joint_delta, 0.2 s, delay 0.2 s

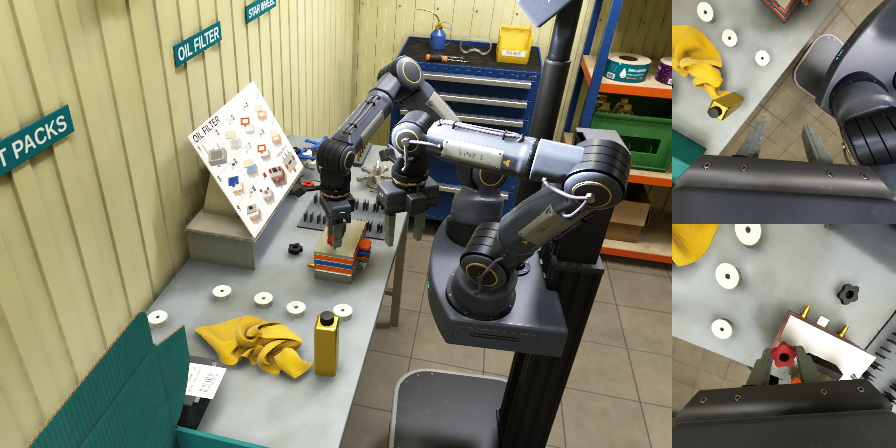R joints -20 49 32 86 -40 72 -140, 422 77 129, 0 0 -100, 44 -90 0, 34. L joints -22 -21 -7 114 -22 92 -45, 251 270 280, 0 0 -100, -87 -49 -1, 52. Torso joints 511. Base. Camera 244 1238 918, 12 -83 -54, -99 -16 2

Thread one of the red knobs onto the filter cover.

R502508495505494488503467
